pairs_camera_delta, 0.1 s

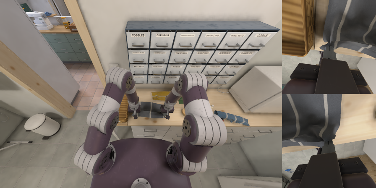R 204 175 811, 1 61 79, 100 1 -2, 2. L -52 173 813, 0 61 79, 100 1 -1, 2. Base. Head 0 52. Camera 830, 0 -62 -78

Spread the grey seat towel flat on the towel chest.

R: position x=-5 y=+26 z=+6 rotation rx=-0.6 ry=-0.2 rz=+0.2 grip=-1 | L: position x=-6 y=+26 z=+6 rotation rx=-0.8 ry=+0.0 rz=+0.0 grip=+1 | base forward=+0 left=+0 turn_left=+0.0
